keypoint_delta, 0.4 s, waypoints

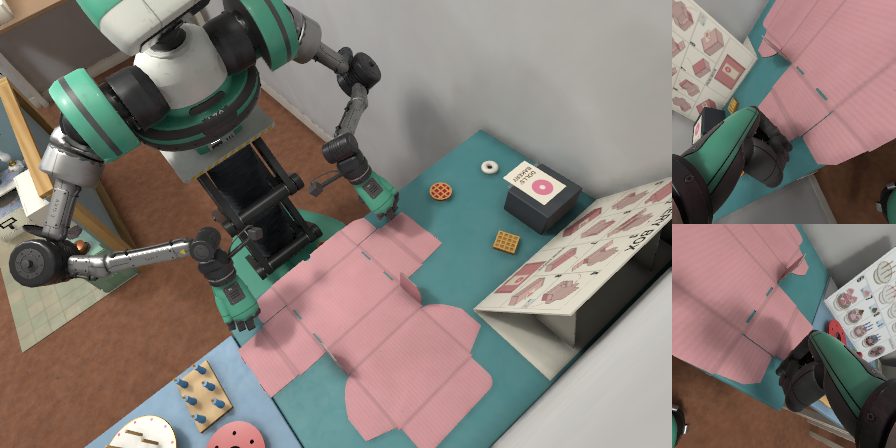R -354 862 355, -24 97 -1, 59 14 -80, 0, tips 21 44 81, 17 48 125, 6 43 74, -10 40 66, -22 39 60. L -39 862 602, 6 97 22, -63 -13 76, 0, tips 21 -44 80, 18 -48 125, 6 -44 74, -10 -40 66, -22 -38 59. Camera 1633, -14 82 56, 98 17 0

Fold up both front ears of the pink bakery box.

R499521502499500497500500497t500500500i500501500m500500501r500500500l500500500 L483520507497500501498500502t500501500i500500500m500500500r500500500l500500500
